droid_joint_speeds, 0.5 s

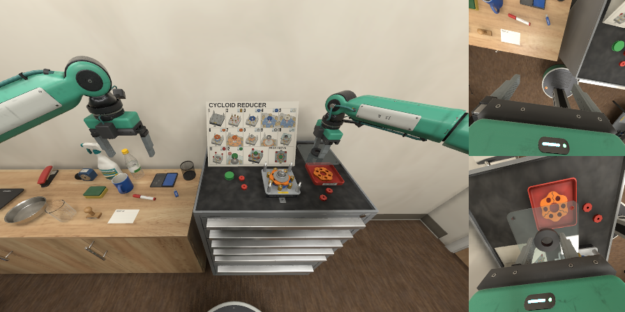R joints 107 51 -110 86 -79 84 -57, 657 -364 120, 1 1 -100, -100 0 -1, 51. L joints 102 59 -80 112 104 -106 55, 510 305 237, 0 0 -100, 0 -100 0, 110. Torso joints 691. Base. Camera 140 -1 532, 76 -1 -65, -1 -100 0

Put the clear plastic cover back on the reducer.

[0.12, -0.14, 0.01, 0.55, 0.05, -0.05, 0.67, 0.64, 0.00, 0.00, 0.00, 0.00, 0.00, 0.00, 0.00, 0.00, -0.001, 0.000, 0.000, 0.000]
